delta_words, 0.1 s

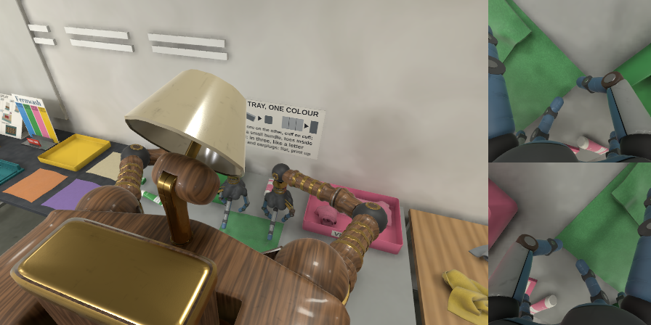R 157 1056 967, 0 100 0, -95 0 32, 43, tips 0 -31 179, 146 0 158, 0 31 179, -146 0 157. L -55 1055 1033, 0 100 0, -95 0 31, 42, tips 0 31 179, 146 0 158, 0 -31 179, -146 0 157. Base. Camera 1908, 0 60 80, 100 1 0

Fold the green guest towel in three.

R down 12 away 2 tipaway 0 close 1t500500500i500500501m500500500r500500500 L down 12 away 2 tipaway 0 close 1t500500500i500500500m500500500r500500500 B500500500
